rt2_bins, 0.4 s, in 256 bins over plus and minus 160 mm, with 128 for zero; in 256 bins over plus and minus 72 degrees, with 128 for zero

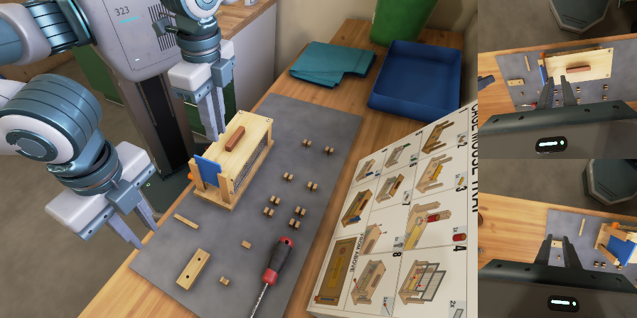R 626 -298 950, 0 0 -100, -36 93 0, 27. L 551 -76 1004, 1 0 -100, -39 92 -1, 18. Base. Camera 904 -269 1362, -55 38 -75, 63 78 -7

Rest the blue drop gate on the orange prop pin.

0 128 128 128 128 128 128 202 120 151 135 128 128 128 220 128 128 128
